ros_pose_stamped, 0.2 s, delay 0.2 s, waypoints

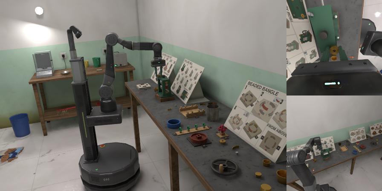R 507 -82 189, -1 0 -100, -98 -17 1, 29. Base. Camera 347 -2071 688, 1 95 -32, 100 -4 -8
pose: {position: {x: 0.5072, y: -0.0824, z: 0.1892}, orientation: {x: 0.766, y: -0.643, z: -0.003, w: 0.002}}
gripper: {position: 0.0289}
base: {forward: 0.0000, left: 0.0000, turn_left: 0.000}

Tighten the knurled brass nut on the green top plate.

pose: {position: {x: 0.5085, y: -0.0815, z: 0.1907}, orientation: {x: 0.401, y: -0.916, z: -0.002, w: -0.001}}
gripper: {position: 0.0211}
base: {forward: -0.0002, left: 0.0005, turn_left: 0.000}
